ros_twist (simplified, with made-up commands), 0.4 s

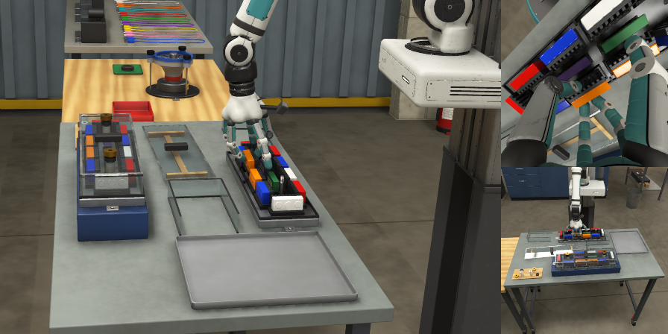R 477 -34 927, -14 0 -99, 99 9 -14, 23, tips 0 -21 147, 89 -29 145, 11 16 146, -11 16 146, -90 -29 145. Base. Camera 696 1819 1583, -11 -93 -35, -99 10 5

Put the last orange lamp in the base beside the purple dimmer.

twist: {linear: {x: 0.007, y: 0.006, z: -0.018}, angular: {x: 0.00, y: 0.00, z: 0.02}}
gripper: {position: 0.008}
thumb: {thumb_x: 0.000, thumb_y: 0.000, thumb_z: 0.000}
index: {index_x: 0.000, index_y: 0.000, index_z: 0.000}
middle: {middle_x: 0.003, middle_y: -0.002, middle_z: -0.002}
ring: {ring_x: -0.003, ring_y: -0.001, ring_z: -0.001}
little: {little_x: 0.000, little_y: 0.000, little_z: 0.000}
cmd_vel: {linear: {x: 0.000, y: 0.000}, angular: {z: 0.000}}
